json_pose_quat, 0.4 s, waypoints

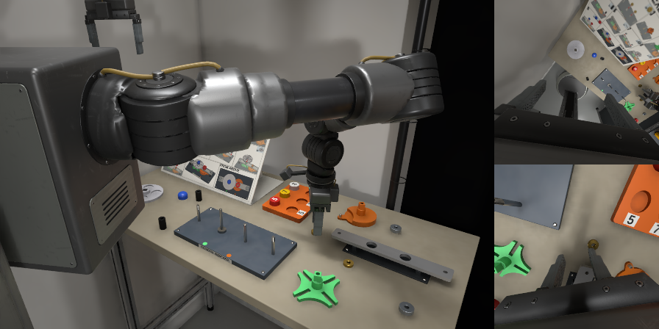R 417 -483 55, 0 0 -100, 100 5 0, 44. L 538 50 471, 0 0 -100, 0 -100 0, 110. Base. Camera -363 -446 586, 89 16 -42, 17 -99 -2
{"right": {"position": [0.417, -0.483, 0.055], "rotation": [0.000, 0.691, 0.723, 0.001], "gripper": 0.044}, "left": {"position": [0.538, 0.050, 0.471], "rotation": [0.000, -1.000, 0.000, 0.000], "gripper": 0.110}, "base": [0.000, 0.000, 0.000]}

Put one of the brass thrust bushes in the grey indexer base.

{"right": {"position": [0.454, -0.483, 0.041], "rotation": [0.001, 0.691, 0.723, 0.000]}, "left": {"position": [0.539, 0.050, 0.470]}}
